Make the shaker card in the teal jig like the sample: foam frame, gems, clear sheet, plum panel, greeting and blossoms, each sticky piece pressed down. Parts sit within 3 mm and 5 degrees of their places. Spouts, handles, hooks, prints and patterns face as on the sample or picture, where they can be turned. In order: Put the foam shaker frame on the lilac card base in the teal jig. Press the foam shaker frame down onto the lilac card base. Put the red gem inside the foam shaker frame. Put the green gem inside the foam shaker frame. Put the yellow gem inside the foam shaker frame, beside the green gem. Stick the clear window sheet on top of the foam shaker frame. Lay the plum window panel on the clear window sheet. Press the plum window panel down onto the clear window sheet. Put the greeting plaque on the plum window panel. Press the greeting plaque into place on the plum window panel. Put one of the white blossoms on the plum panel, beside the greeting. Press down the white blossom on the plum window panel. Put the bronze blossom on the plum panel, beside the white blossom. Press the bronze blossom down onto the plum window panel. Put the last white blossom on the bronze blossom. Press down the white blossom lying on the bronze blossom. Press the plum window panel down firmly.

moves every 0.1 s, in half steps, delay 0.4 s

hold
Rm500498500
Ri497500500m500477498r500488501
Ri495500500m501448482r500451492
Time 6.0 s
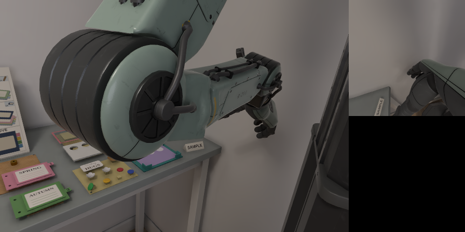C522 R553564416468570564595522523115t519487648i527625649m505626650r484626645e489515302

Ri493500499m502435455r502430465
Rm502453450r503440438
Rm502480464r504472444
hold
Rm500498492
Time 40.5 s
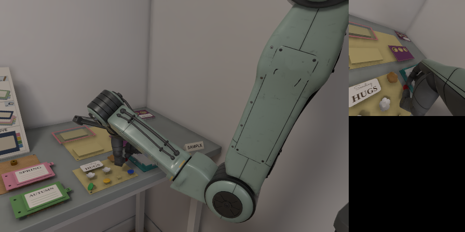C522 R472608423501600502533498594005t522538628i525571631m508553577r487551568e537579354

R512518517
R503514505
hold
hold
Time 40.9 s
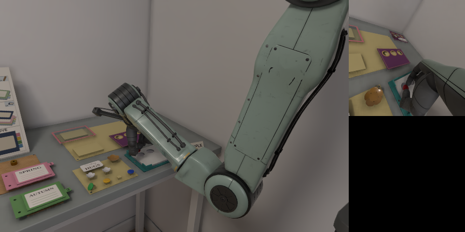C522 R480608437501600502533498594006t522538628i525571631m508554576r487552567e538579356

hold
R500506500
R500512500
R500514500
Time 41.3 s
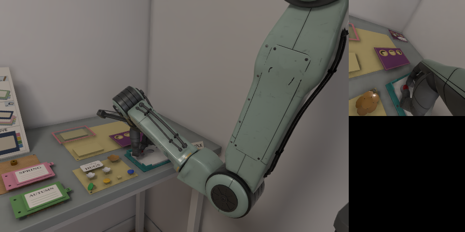C522 R480610438501600502533498594006t522538628i525571631m508554576r487552567e538579356

R500510500
hold
hold
Rt501504499i501495498
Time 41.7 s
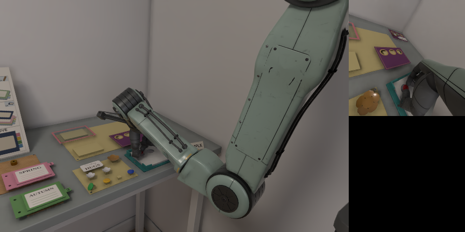C522 R480612438501600502533497594006t522538628i525571631m508554576r487552567e539579355

Rt500501499i500498499
Rt500499500i500501500
hold
Rt500499500i500502500
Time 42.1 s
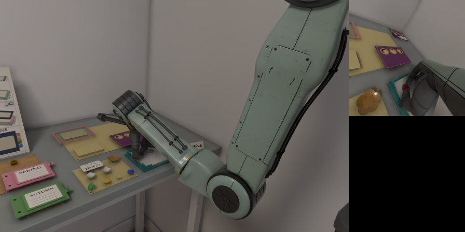C522 R480613438501600502533497594006t522538628i525571631m508554576r487552567e539579355

Rt500498500i500502500
Ri500503500
Rt500499500
Rt500501500
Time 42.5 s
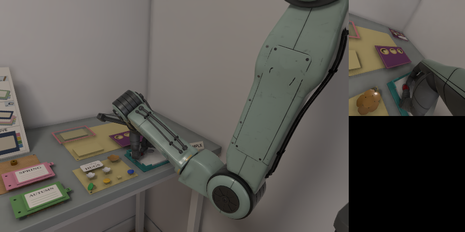C522 R480613438501600502533497594007t523537628i525572631m508554576r487552567e539579355

Rt500501500i499502501
Ri499501501
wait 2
R498486499502498501500
R497470495502494501500
R488460477506486499500i500501500m500499505r500498505
R476460457510478500500i500501499m500498509r500497507
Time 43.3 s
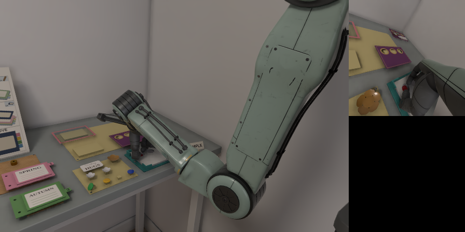C522 R480613438501600502533497594009t522537628i524575631m508554576r487552567e539579355

R467472442512472502500m500498509r500498509
R461486434512468502500m500500507r500499507
R456494428514466501500m500500505r500500505
R451498421514464501500
